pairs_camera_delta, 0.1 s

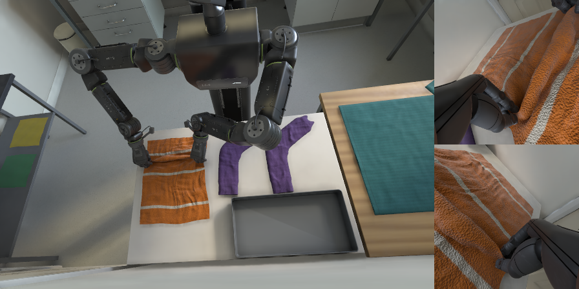R -314 86 1055, 14 43 89, 14 88 -45, 0, tips 13 29 104, 17 41 105, 4 41 105, -11 38 102, -23 40 92. L -83 63 1031, 13 43 89, 34 -86 37, 0, tips 13 -29 105, 21 -38 104, 4 -39 106, -10 -39 103, -24 -40 92. Base. Camera 959, -13 -42 -90

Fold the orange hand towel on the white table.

R: position x=-3 y=+0 z=-29 rotation rx=-0.2 ry=+0.0 rz=+0.0 thumb thumb_x=+2 thumb_y=+16 thumb_z=-6 index index_x=+0 index_y=-9 index_z=-3 middle middle_x=+0 middle_y=-4 middle_z=-2 ring ring_x=+0 ring_y=+0 ring_z=+1 little little_x=+0 little_y=+0 little_z=+0 | L: position x=-2 y=+0 z=-28 rotation rx=-0.1 ry=-0.1 rz=+0.0 thumb thumb_x=+2 thumb_y=-17 thumb_z=-6 index index_x=-5 index_y=+8 index_z=-3 middle middle_x=+0 middle_y=+5 middle_z=-3 little little_x=+0 little_y=+0 little_z=+0 | base forward=+0 left=+0 turn_left=+0.0
